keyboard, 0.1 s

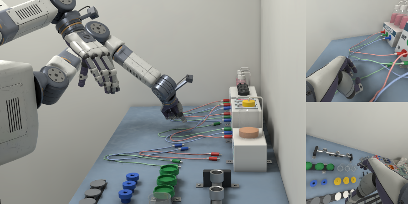R -151 269 1242, 0 100 0, 78 0 -63, 96, tips 15 -12 123, 21 106 124, 4 106 125, -13 107 122, -28 104 102. L 92 581 1921, 42 90 9, 22 -1 -98, 6, tips 18 -32 107, 18 -62 108, 7 -43 74, -10 -40 66, -22 -39 60. Base. Camera 614, -1 25 97, 100 5 0

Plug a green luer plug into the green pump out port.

L> f1
